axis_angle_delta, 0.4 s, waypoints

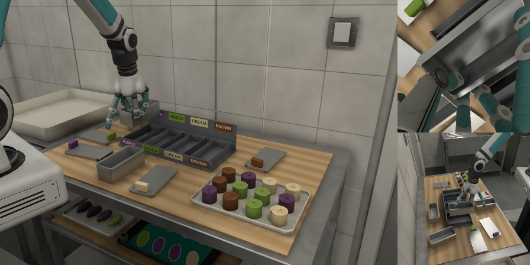R 541 225 133, 15 10 -98, 21 -98 -7, 0, tips 0 -6 145, 91 -29 144, 5 7 147, -6 7 147, -93 -31 144. Base. Camera -31 -641 492, 65 65 -39, 70 -71 -2

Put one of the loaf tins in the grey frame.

position: 0.7 0.7 -0.6; rotation: -0.69 0.73 0.00 7.6; gripper: 2.0; thumb: 0.0 2.4 -1.9; index: -0.2 0.0 0.0; middle: -1.6 -2.2 -1.9; ring: 1.6 -2.2 -1.9; little: 0.0 0.0 0.0
base: 0.0 0.0 0.0
